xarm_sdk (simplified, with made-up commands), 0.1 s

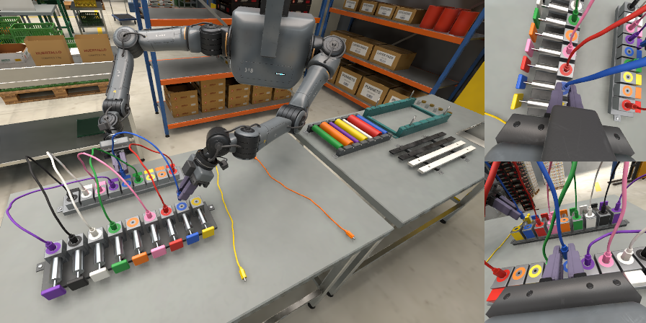R 554 -445 106, 77 54 -34, 58 -82 0, 14. L 628 -198 121, 33 -47 -82, -82 -57 0, 14. Base. Camera 1082 15 678, -76 -6 -65, -14 99 7
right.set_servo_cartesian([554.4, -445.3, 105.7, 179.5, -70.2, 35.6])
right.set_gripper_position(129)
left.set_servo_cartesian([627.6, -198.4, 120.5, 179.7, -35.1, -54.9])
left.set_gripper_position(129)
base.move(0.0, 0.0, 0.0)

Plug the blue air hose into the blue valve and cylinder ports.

right.set_servo_cartesian([556.2, -444.7, 87.7, 179.7, -70.1, 35.5])
right.set_gripper_position(0)
left.set_servo_cartesian([629.2, -198.2, 104.0, 179.7, -35.0, -54.4])
left.set_gripper_position(0)
base.move(-0.1, -0.1, 0.0)
